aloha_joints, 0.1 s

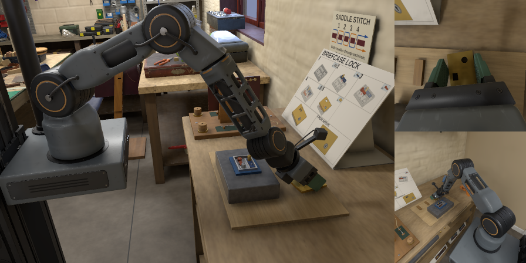R joints 20 58 90 117 23 40, 657 -146 32, 72 11 -69, 15 -99 0, 55. Torso joints 547. Base. Camera 268 -790 507, 13 90 -42, 98 -17 -5
[0.347, 1.008, 1.579, 2.043, 0.403, 0.705, 0.58, 0.547, 0.000, 0.000, 0.000]

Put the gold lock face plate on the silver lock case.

[0.344, 0.991, 1.591, 2.052, 0.391, 0.715, 0.47, 0.548, 0.000, 0.000, 0.000]
